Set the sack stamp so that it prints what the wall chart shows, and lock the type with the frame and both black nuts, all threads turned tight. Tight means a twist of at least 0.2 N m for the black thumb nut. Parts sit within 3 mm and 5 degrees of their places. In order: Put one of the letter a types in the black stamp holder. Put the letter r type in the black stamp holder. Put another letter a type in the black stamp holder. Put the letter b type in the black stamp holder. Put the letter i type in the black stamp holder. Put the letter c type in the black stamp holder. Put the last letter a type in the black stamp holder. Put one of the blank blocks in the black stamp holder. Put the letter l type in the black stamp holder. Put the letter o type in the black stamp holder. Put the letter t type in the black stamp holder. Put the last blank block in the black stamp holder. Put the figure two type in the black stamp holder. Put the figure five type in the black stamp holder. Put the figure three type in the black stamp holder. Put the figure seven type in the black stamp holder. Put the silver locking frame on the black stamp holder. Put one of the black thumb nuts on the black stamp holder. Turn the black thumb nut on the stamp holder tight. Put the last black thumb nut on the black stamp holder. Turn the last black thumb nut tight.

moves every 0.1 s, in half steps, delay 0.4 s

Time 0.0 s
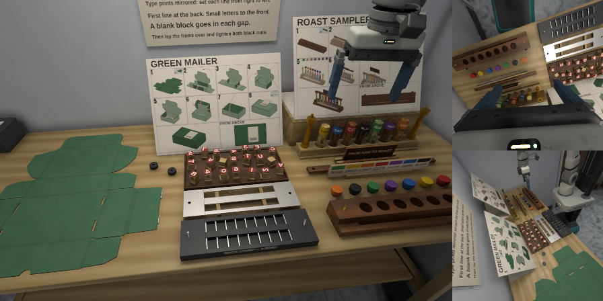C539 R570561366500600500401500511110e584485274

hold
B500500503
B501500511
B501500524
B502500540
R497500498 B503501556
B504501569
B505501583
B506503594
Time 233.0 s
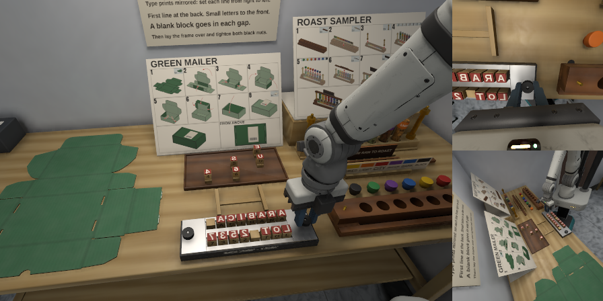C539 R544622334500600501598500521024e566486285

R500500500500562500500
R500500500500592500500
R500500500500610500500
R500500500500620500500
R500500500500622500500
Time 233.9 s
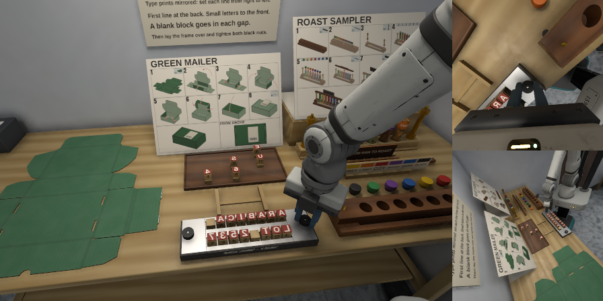C539 R544622334501600501567500426023e566486285

R500500500500624500500
R500500500500622500500
R500500500500622500500
R500500500500622500500
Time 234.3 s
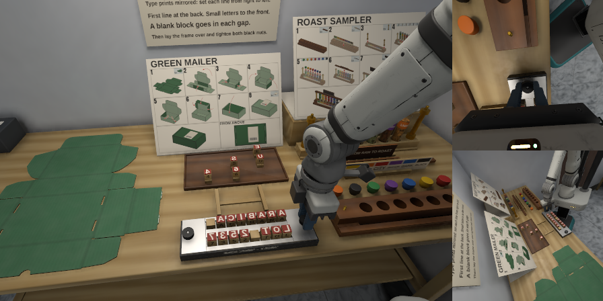C539 R544622334501600500484500401023e566487285

R498500499500622500500
R498500499500622500500
R498500499500622500500
R498500499500622500500
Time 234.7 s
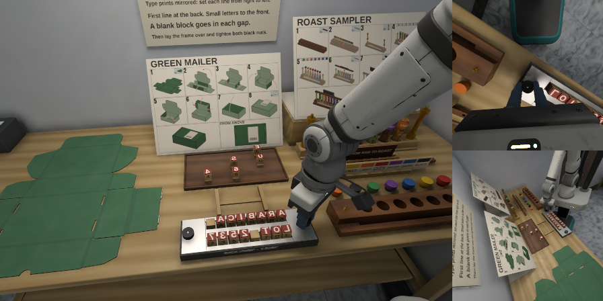C539 R544622334500600499414500450023e566487285

R498500499500624500500
R498500499500624500500
R498500499500622500500
R498500499500622500500
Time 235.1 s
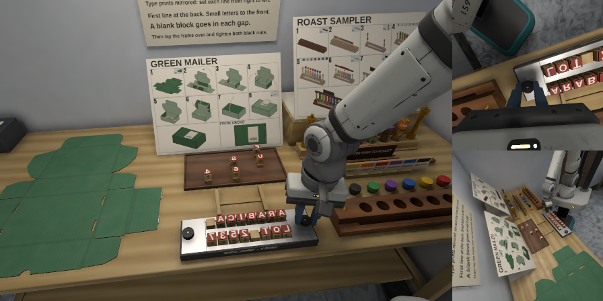C539 R544622334500600499406500535023e566487285

R498500499500622500500
R498500499498622499500
R498500499498622499500
R498500499500620500500
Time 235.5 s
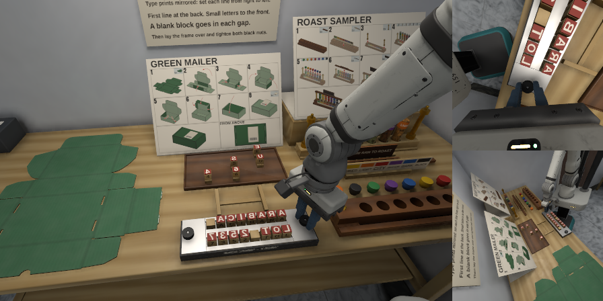C539 R544622334499600500469500595023e566486285

R498500499500602500500
R498500499500574500511
R498500499500516500500
R498500499500458500500
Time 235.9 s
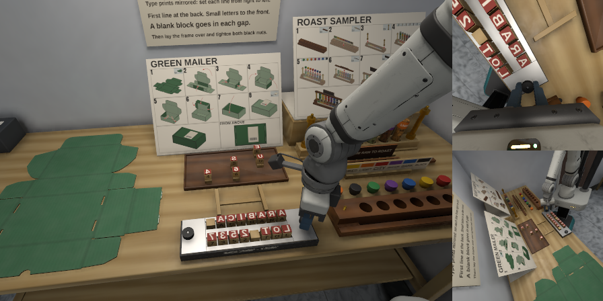C539 R544622334499600500553500585023e566486285

R500500500500412500500
R500500500500388500500
R500500500500380500500
R500500500500378500500
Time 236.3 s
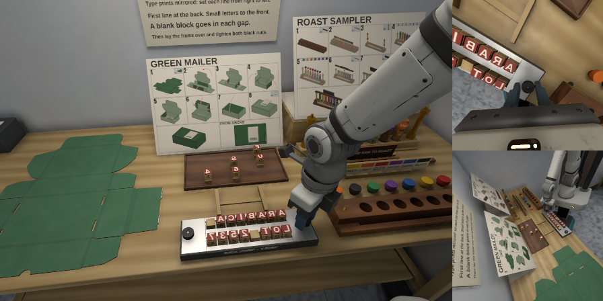C539 R544623334499600500566500575034e566486285

R502500501500378500500
R500500500500378500500
R500498500500378500500
R501498498498378499500
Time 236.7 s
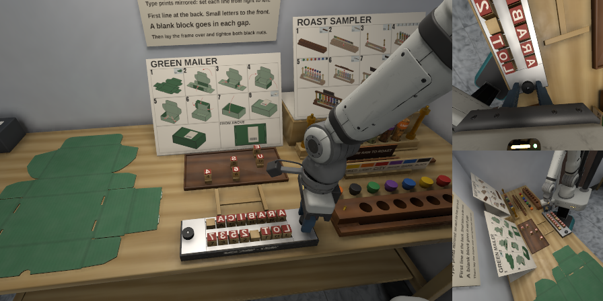C539 R544623334499600500489500599034e566487285

R501500498498378499500
R500500500500378500500
R499500502500378500500
R500500500500378500500
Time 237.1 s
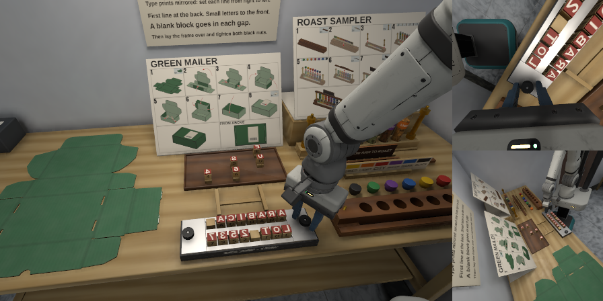C539 R544622334500600499416500554034e566487285

R500500500500378500500
R502500501500376500500
R502500501500376500500
R500500500498378499500
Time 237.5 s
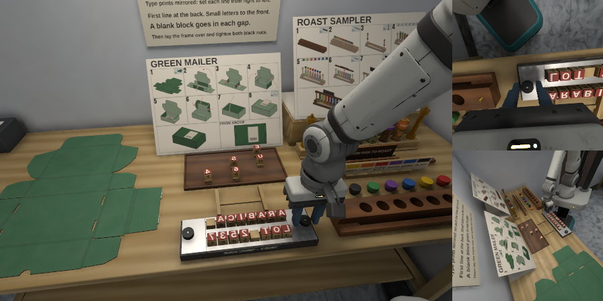C539 R544623334501600500405500469034e565487285

R500498500500378500500
R500498500500378500500
R500500500500378500500
R500500500500378500500
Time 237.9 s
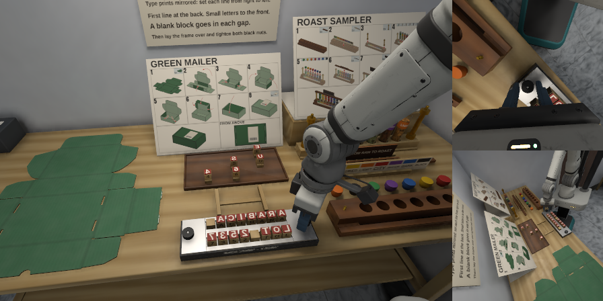C539 R544623334501600500464500407034e565487285

R500500500500378500500
R501500498500378500500
R500500500500378500500
R500500500500380500466
